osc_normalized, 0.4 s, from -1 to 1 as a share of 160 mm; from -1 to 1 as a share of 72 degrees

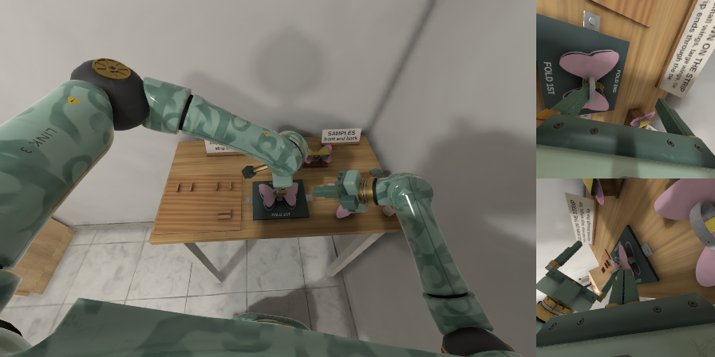R 472 -94 73, 27 78 -57, -20 -53 -82, 0. L 525 24 75, 46 7 -88, 87 16 47, 110. Base. Head 7 53. Camera 140 9 558, 60 7 -80, 12 -99 0

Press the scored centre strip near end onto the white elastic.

[0.000, 0.000, 0.000, 0.000, 0.000, 0.000, 0.91, 0.012, 0.002, -0.012, 0.000, 0.000, 0.000, -1.00, 0.000, 0.000, 0.000, 0.000, 0.000]
